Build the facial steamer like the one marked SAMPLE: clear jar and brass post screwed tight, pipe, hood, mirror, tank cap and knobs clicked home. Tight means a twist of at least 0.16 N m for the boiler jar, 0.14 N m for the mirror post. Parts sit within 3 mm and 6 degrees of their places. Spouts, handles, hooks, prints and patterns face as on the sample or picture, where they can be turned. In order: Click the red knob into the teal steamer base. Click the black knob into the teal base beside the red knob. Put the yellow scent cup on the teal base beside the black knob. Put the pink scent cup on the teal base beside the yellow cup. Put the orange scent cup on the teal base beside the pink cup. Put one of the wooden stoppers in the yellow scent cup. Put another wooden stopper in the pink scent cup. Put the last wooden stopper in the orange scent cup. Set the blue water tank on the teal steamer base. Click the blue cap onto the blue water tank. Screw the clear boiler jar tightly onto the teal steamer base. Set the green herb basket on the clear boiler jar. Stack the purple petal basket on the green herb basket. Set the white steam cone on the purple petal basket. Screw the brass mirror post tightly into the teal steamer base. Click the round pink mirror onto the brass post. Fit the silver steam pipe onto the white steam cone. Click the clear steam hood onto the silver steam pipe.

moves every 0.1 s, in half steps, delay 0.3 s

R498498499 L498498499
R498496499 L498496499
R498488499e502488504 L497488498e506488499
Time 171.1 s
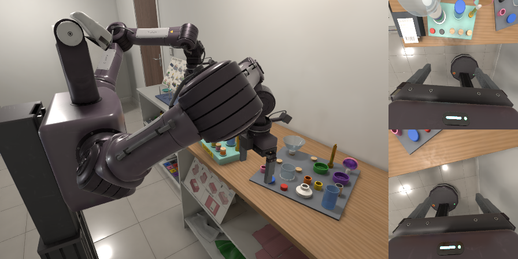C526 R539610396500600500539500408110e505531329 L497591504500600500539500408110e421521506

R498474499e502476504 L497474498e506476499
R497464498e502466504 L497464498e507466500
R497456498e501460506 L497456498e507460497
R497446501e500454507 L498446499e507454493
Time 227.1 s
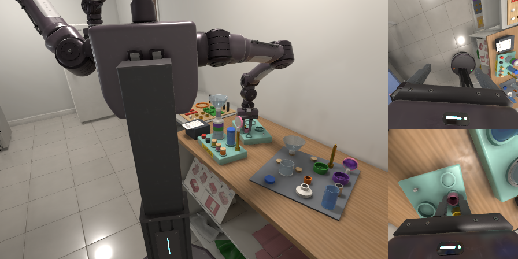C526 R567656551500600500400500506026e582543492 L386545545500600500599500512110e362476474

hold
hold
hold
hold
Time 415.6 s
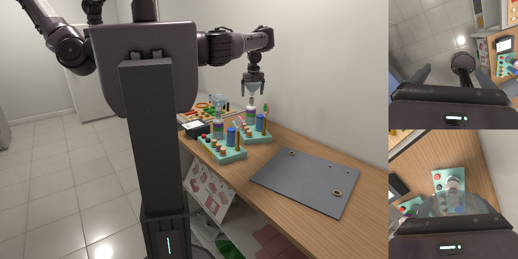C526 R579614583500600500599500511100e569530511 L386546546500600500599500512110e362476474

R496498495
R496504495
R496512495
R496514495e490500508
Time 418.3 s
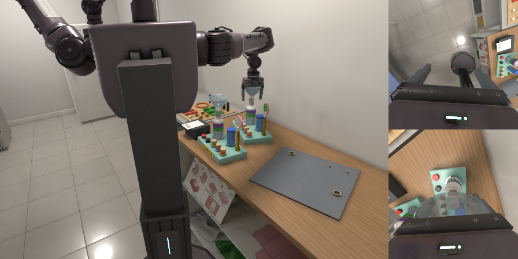C526 R579621583500600500599500511094e568531512 L386545545500600500599500512110e362475474

R501540494
R501544494497498501500
hold
hold
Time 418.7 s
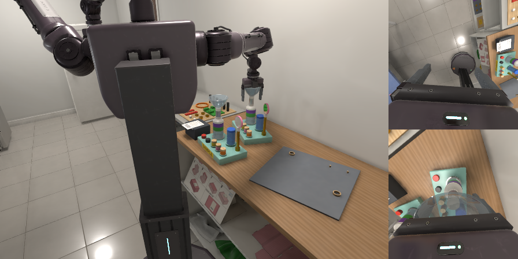C526 R579622583500600502599499511094e568532512 L385545545500600500599500512110e362475474

R503544495497500501505
hold
hold
R503530492
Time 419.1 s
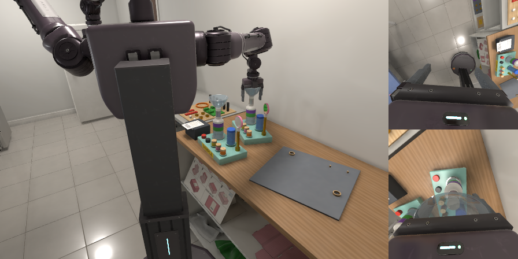C526 R579622583500600501599500511093e567532513 L385546545500600500599500512110e362476475

R503520492
R501512494497498501500
R501504494
R501498494
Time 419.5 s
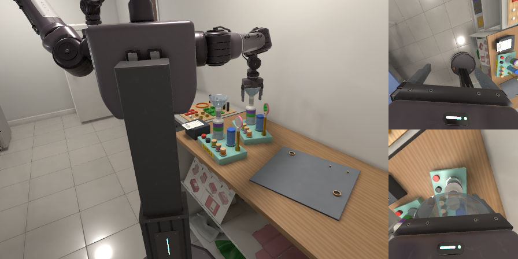C526 R579622583500600501599500510093e567532513 L385546545500600500599500512110e363476475

R501492494
R500492493
hold
R496494495
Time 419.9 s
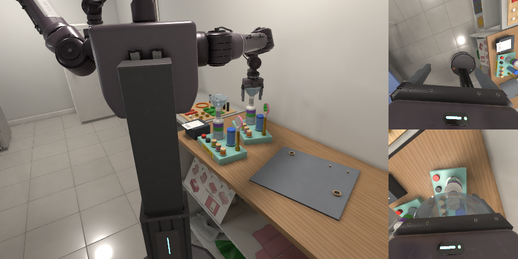C526 R579622583500600500599500511093e568531512 L386546546500600500599500512110e362476474

hold
hold
hold
R499502497
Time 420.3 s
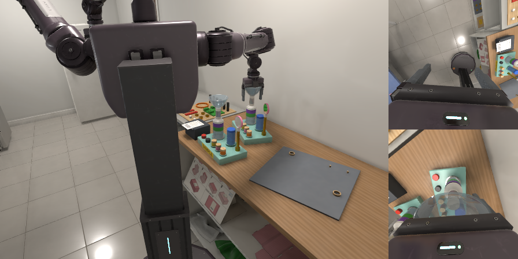C526 R579621582500600500599500511093e569531512 L386545546500600500599500512110e362475474

R499506497
R497504498
hold
R498500496
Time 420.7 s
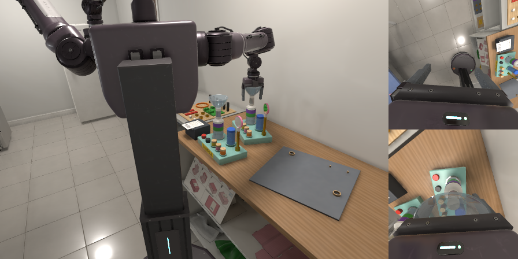C526 R579621583500600500599500511093e568532512 L386545546500600500599500512110e362475474

hold
R498500496500500500517
hold
hold
hold
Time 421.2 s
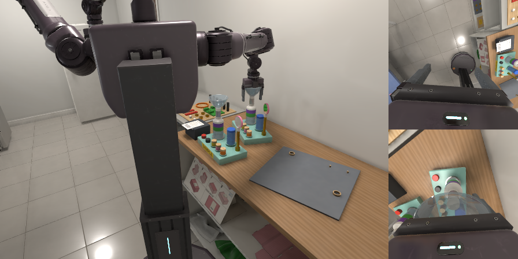C526 R579622583500600500599500511093e568532512 L386545546500600500599500512110e362475474

hold
hold
R498498496
R498484496
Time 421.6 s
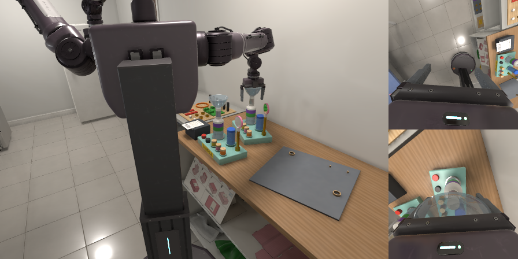C526 R579622583500600500599500511110e568532512 L386545546500600500599500512110e362475474

R498466496
R498450496e496470502
R496442495e492464505
R498436496e492464505
R499436494e489462507
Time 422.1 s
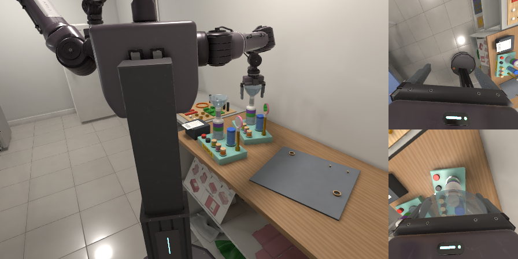C526 R579616583500600500599500511110e569528511 L386546546500600500599500512110e362476474

R498434496e487458506
R495432492
R486442473
R475460449e531478461
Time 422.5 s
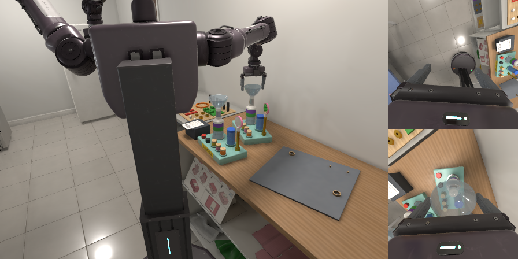C526 R579602583500600500599500511110e569519510 L386546546500600500599500512110e362476474

R467478428e542482444
R459492414e544486433
R459500418e536498442
R464502433e524500458
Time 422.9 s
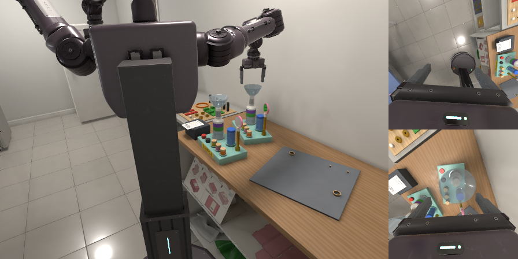C526 R575593574500600500599500511110e576514500 L386545546500600500599500512110e362475474

R475500454e512494472
R484496473e504490486
R491496488e499494497
R497498493
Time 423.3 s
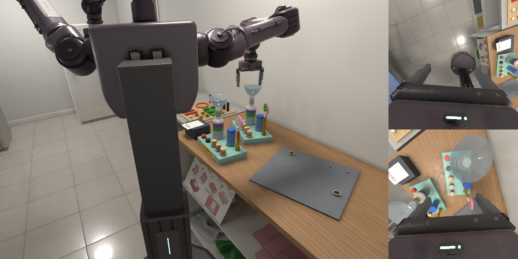C526 R568593559500600501599500511110e583513488 L386545545500600500599500512110e362475474

hold
hold
hold
hold
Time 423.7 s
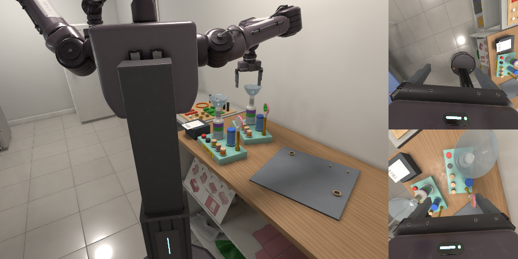C526 R567593558500600500599500511110e584513487 L386546546500600500599500512110e362476474

hold
hold
hold
hold
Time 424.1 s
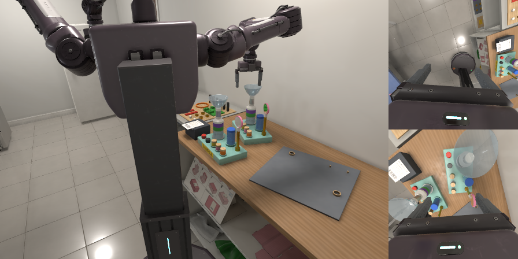C526 R567593558500600500599500511110e584513487 L386545546500600500599500512110e362476474

hold
hold
hold
hold
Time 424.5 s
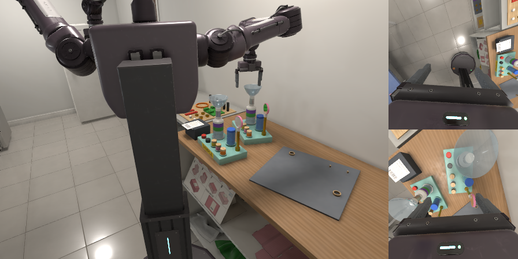C526 R567593558500600500599500511110e584513487 L386545546500600500599500512110e362476474

done
